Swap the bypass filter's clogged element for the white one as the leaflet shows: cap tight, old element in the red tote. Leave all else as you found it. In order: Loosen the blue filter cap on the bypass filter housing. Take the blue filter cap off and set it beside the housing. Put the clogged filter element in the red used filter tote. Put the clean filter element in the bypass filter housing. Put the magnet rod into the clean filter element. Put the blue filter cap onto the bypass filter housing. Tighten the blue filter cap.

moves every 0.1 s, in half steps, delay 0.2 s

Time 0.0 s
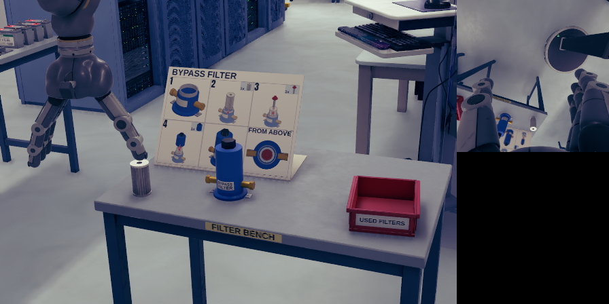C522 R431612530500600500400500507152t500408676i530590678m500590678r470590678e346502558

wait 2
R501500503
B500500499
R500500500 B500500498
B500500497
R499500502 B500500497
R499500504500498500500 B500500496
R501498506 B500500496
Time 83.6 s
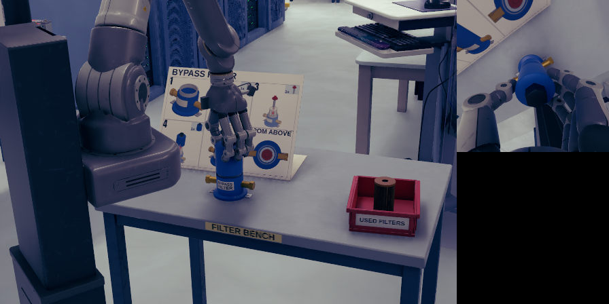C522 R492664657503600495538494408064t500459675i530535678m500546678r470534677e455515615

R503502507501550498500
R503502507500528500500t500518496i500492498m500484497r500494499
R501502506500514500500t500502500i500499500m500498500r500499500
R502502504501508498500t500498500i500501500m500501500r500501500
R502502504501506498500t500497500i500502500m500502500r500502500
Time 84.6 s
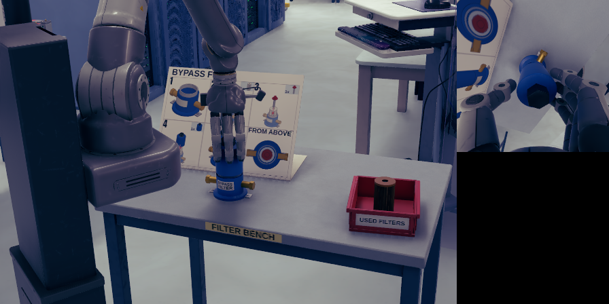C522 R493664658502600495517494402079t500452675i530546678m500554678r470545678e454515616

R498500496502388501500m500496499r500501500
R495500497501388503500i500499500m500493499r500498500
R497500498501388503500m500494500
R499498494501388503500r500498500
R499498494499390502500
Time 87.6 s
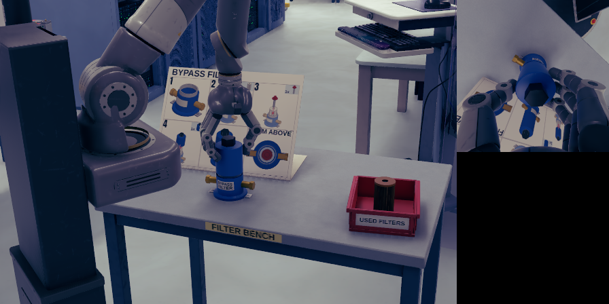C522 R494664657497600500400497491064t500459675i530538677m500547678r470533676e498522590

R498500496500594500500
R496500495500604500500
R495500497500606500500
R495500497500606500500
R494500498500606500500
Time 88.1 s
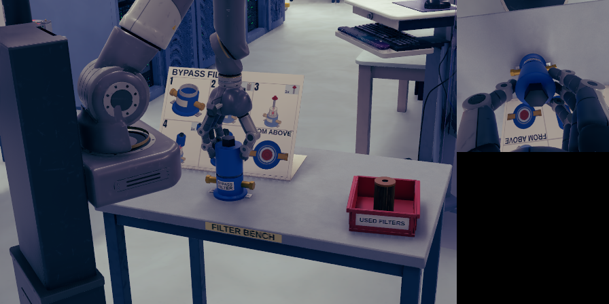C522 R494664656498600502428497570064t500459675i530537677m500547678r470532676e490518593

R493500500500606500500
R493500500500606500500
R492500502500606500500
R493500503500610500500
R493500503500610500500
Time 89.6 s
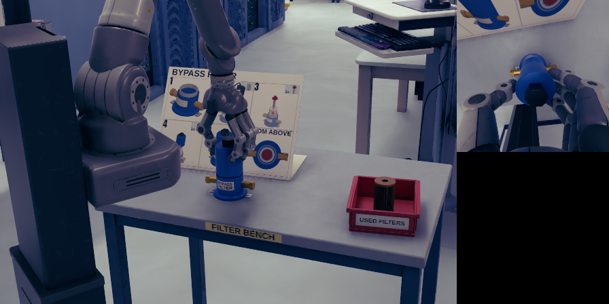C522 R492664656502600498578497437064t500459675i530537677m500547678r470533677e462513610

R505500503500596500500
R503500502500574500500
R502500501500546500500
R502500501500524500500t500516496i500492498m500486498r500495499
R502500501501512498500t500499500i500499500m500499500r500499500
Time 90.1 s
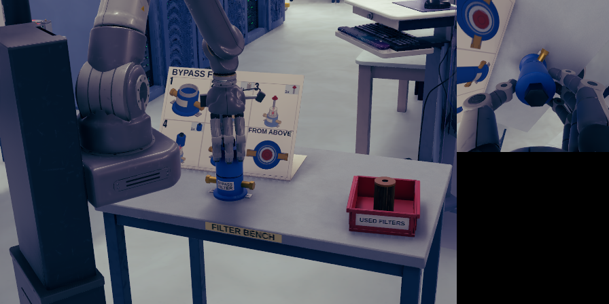C522 R492664657500600497500497400064t500459675i530537678m500547678r470533677e455515616

R501500498501506498500t500498500i500501500m500501500r500501500
R500500500500504500500t500498500i500502500m500502500r500503500
R502500501500492500500t500497500i500504500m500504500r500504500
R500500500500468500500t500492500i500510500m500508500r500514500
R498500496500438500500t500491500i500512500m500509500r500518501
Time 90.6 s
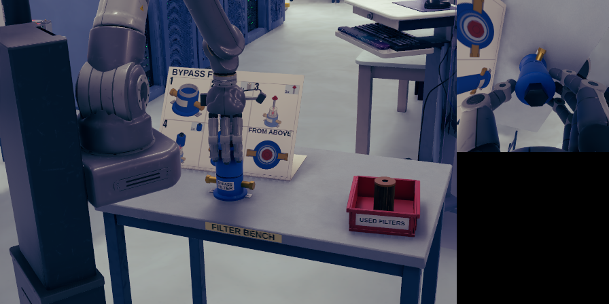C522 R492664658500600497496497400071t500456675i530540678m500550678r470535677e454515616

R498500496500410500500i500508500m500504500
R498498496500394500500m500499500r500506501
R498498496500388500500m500495499r500500501e535492473
R499500494499388502500m500494499r500498500
R501500496499388502500m500496500
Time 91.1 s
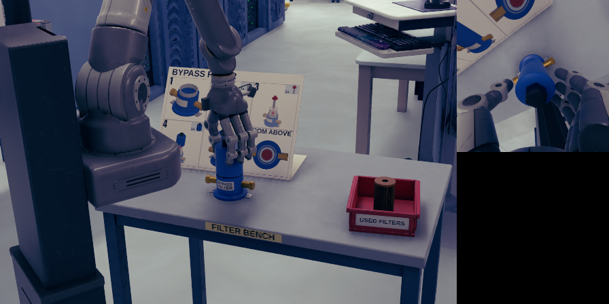C522 R492664657503600498573497432084t500448675i530550678m500555678r470552678e460513611

R501500496500388500500
R499498494502390501500
R501498496502390501500
R505500496500388500500
R504502498497390501500
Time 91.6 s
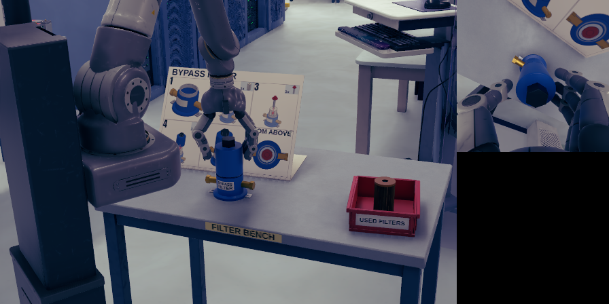C522 R492664656503600502594496533080t500447675i530550678m500551678r470550678e469512604

R504500498499392502500
R504500498500394500500
R504500498500394500500
R503500502499394502500
R505500503499394502500
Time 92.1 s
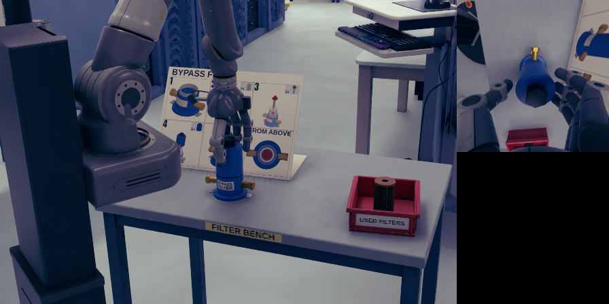C522 R493664655501600503517497598080t500447675i530550678m500551678r470550678e479514598

R503500502500394500500
R502500501500394500500
R502500504500394500500e546520478
R502502504500394500500
R501500503500396500500
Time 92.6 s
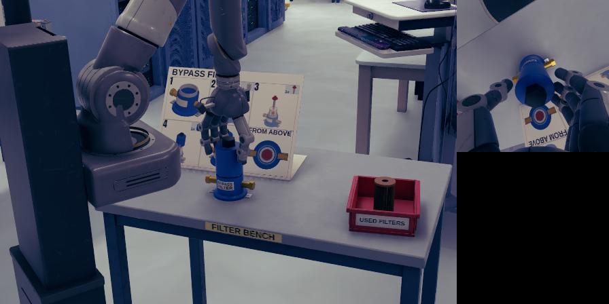C522 R493664656498600502424497565080t500447675i530550678m500551678r470550678e491518593

R498500503500406500500
R498500503500422500500t500504500i500496500m500496500r500496500
R501500503499448502500t500512500i500488500m500488500r500488500
R502500501500472500500i500488500m500488500r500488500
R500500500500488500500t500512500i500488500m500501500r500488500
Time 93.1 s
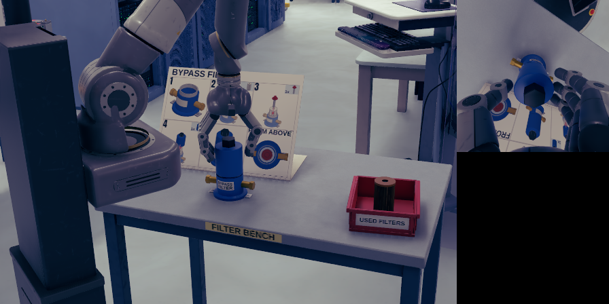C522 R493664657497600499401497490073t500451675i530546678m500547678r470546678e498523590

Rt500503500i500501500m500497500r500500499
R501500498500500500500t500515497i500497499m500489498r500497499
R498500499t500526493i500490498m500481497r500492498
R498500499500504500500t500528492i500488498m500480497r500489498
R497500498500522500500t500532490i500485497m500474495r500487497
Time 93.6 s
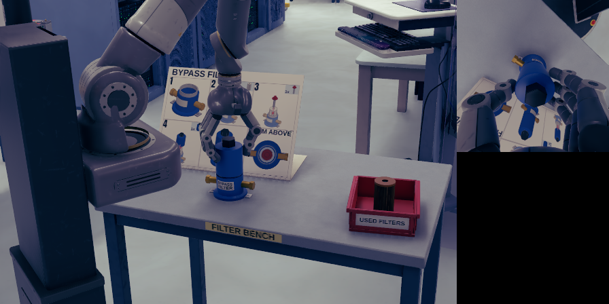C522 R494664657497600499401497485066t500458675i530538677m500547678r470536677e499523590

R498500496500546500500i500485497r500488498
R498500496500574500500
R496500495500596500500m500474496
R495500497500606500500
R495500497500608500500
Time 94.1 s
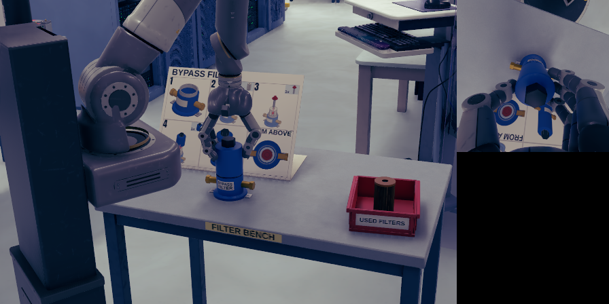C522 R494664656497600501407497537065t500459675i530536677m500546678r470533677e494520591

R495500497500606500500
R494500498500606500500
R493500500500606500500
R493500500500606500500
R492500502500608500500
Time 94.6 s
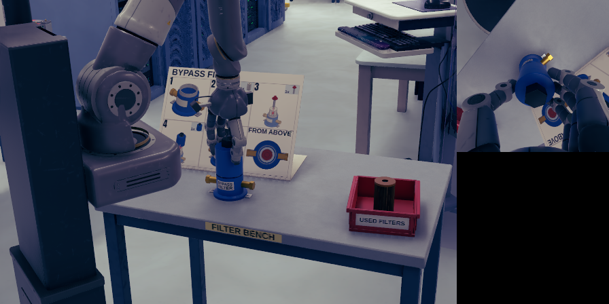C522 R493664656499600503483497599064t500459675i530536677m500546678r470533677e483515596

R493500503500610500500
R493500503500610500500
R494500506500610500500
R496500507500612500500
R496500507500612500500
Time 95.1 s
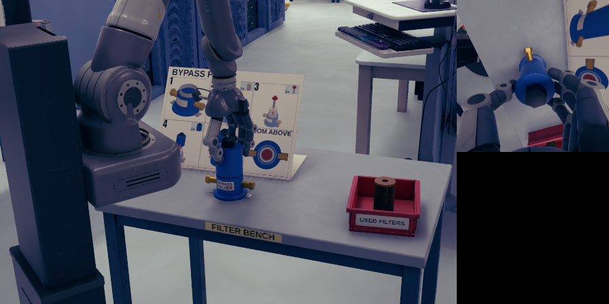C522 R492665655502600502577497564064t500459675i530536677m500546678r470533677e472513603

R498500506500612500500
R498500506500610500500e475502519
R500500507500610500500
R501500506502612501500
R501500506501612498500
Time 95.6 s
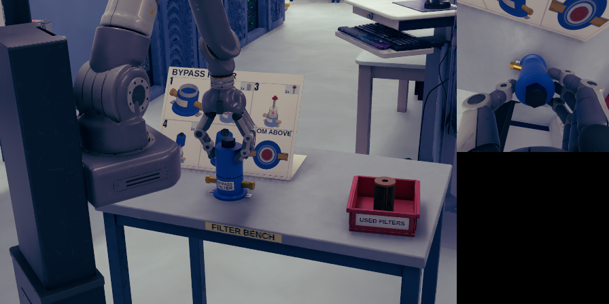C522 R492665656503600498593497463064t500459675i530536677m500546678r470533677e464513609

R502500504500610500500
R502500504500604500500
R503500502500594500500
R503500502501570498500
R503500499501542498500t500530491i500486497m500476495
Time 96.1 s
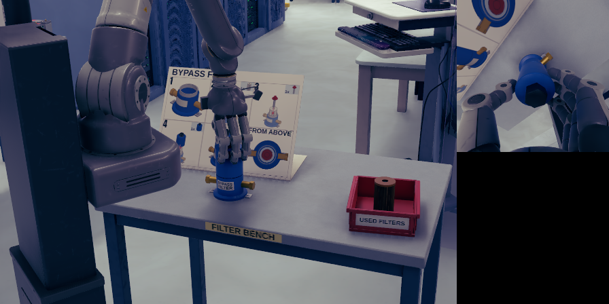C522 R492665657500600496517496402064t500459675i530537677m500547678r470534677e456515615

R503500499500522500500t500515497i500493499m500488499r500495499
R503500499500512500500t500499500i500501500m500500501r500501500
Rt500498500i500502500m500502500r500502500
R501500498503504499500t500497500i500503500m500502500r500503500
R500500500500490500500t500497500i500503500m500503500r500504500
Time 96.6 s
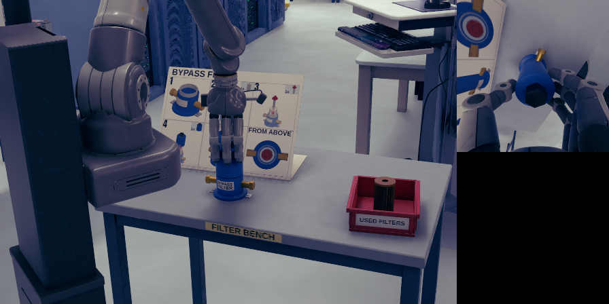C522 R493665657500600496494496400068t500457675i530538678m500548679r470535677e454515616

R500500500500466500500t500492500i500511500m500508499r500514500
R498500499500436500500t500491500m500506499
R497500498500406500500t500494500m500502499
R497500498500390500500m500497500r500504500
R498500499500388500500m500496500
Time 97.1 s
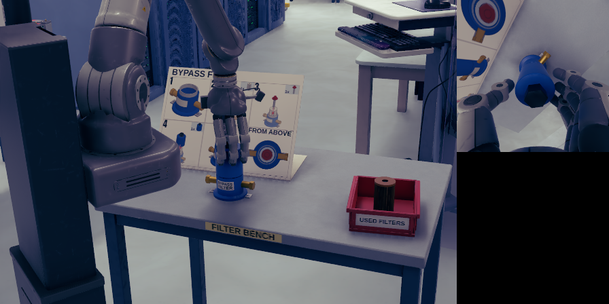C522 R492665657502600497539497408083t500448675i530549678m500555678r470548677e458515614

R497498498500388500500t500499501r500501501
R498498496500388500500
R501500496499390502500e541496474
R502500497499390502500
R502500497502388501500
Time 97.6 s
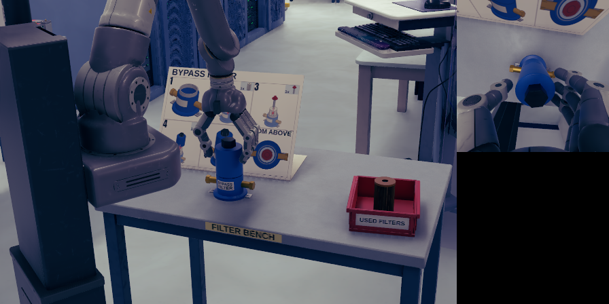C522 R492665656503600500600496493081t500447676i530550678m500551678r470550678e466513608

R499500497502388501500
R501500496500390500500
R504500498499392502500
R503500499499394502500
R503500499500394500500
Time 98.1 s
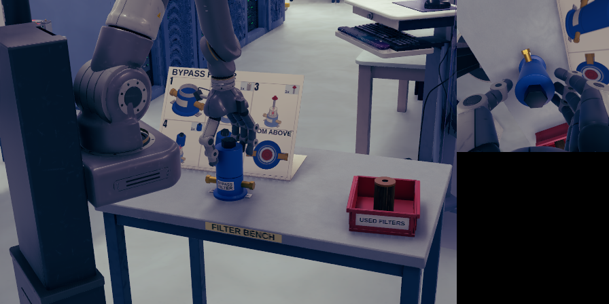C522 R492665656501600503553497585081t500447676i530550678m500551678r470550678e476513601

R503500499500394500500
R503500499500394500500
R503502499500394500500
R504500501500396500500
R503500502500394500500
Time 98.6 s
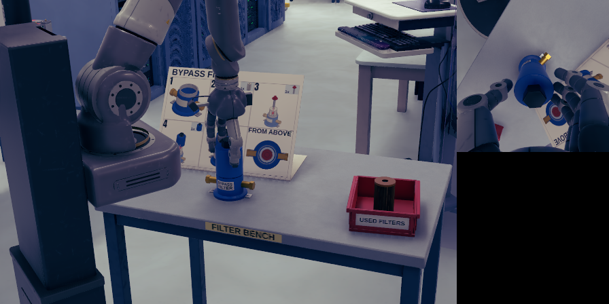C522 R493665656499600503455497589081t500447676i530550678m500551678r470550678e487516595

R502500504500394500500
R501500503500396500500
R499500502500408500500
R499500502500424500500t500505500i500495501m500495501r500495500
R501500503500450500500t500512500i500488501m500488501r500488500
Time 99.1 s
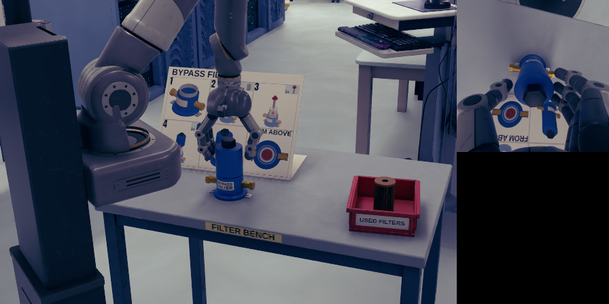C522 R493665656497600501402497519081t500447676i530550678m500551678r470550678e495520591

R502500501500474500500i500488500m500488500r500488500e512510496
R500500500500490500500t500512500i500489500m500493500r500489500
Rt500500499i500495500m500501500r500495500
Rt500507498i500498499m500496499r500497499
Rt500519496i500493498m500488498r500493498
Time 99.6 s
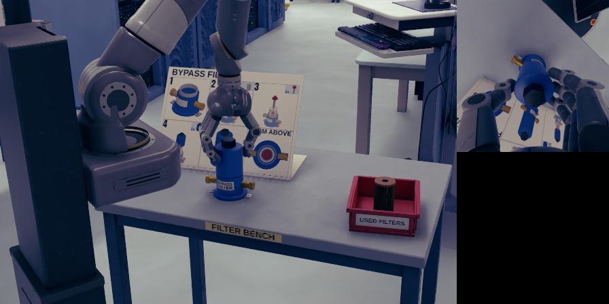C522 R493665657497600500401497485067t500456677i530537678m500546679r470537678e499523589

R501500498498504499500t500531492i500487497m500481497r500487497
R499500497500524500500t500533490i500485497m500480496r500487497
R498500496500548500500t500533490i500484497m500477496r500486497
R498500496500576500500
R497500498500596500500
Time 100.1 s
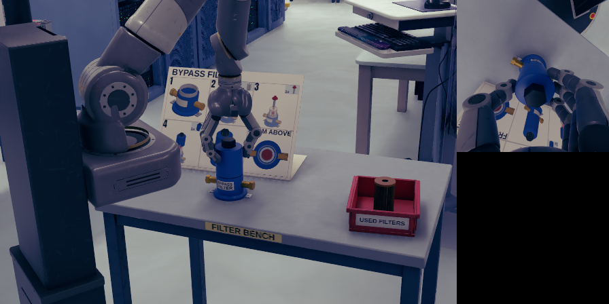C522 R494665657497600500400497504064t500458676i530535678m500546678r470533677e498522590

R497500498500604500500i500484496
R497500498500606500500
R496500499500606500500
R496500499500604500500
R494500501500606500500
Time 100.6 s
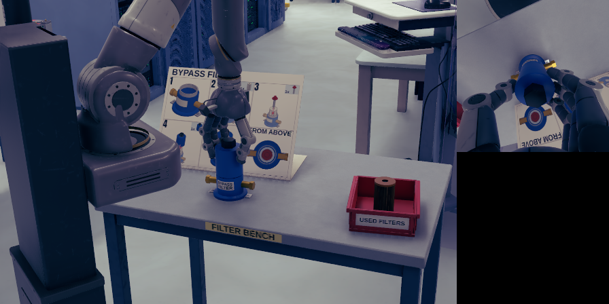C522 R494665656498600503439497579064t500458676i530535678m500546678r470533677e490518593

R494500501500608500500
R496500502500608500500
R495500504500610500500
R497500505500610500500
R497500505500608500500e467496521
